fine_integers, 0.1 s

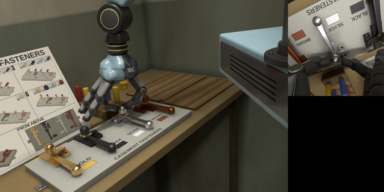R 435 465 62, -2 7 -100, -32 94 7, 25, tips 0 -25 158, 30 117 164, 0 23 160, -30 119 162. Base. Camera -372 403 401, 94 -1 -35, -6 -99 -11
43515,46498,6217,5119,-30910,-1164,2457,0,-2520,15795,3034,11690,16371,0,2267,16027,-3034,11914,16160,0,0,0

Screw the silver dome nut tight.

43617,46410,6197,12377,-28583,-1087,2462,0,-2524,15809,3034,12574,15584,0,2253,15978,-3034,12391,15790,-8,6,1
